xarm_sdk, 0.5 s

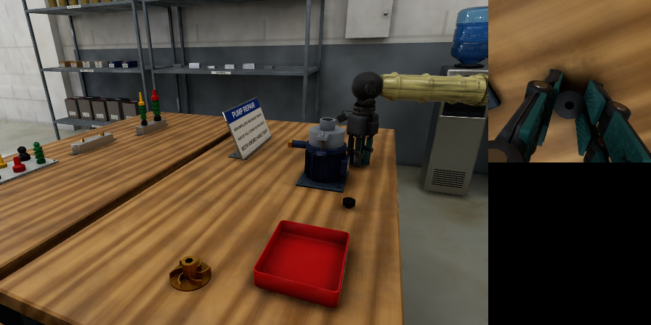R 630 -530 23, 0 -1 -100, -54 -84 0, 26. Camera 491 472 390, 46 -81 -36, -88 -48 -3
arm.set_servo_cartesian([630.4, -529.6, 23.0, 179.8, -0.3, -32.9])
arm.set_gripper_position(199)

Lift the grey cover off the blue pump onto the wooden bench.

arm.set_servo_cartesian([630.8, -530.0, 24.7, 179.9, -0.3, -32.9])
arm.set_gripper_position(322)
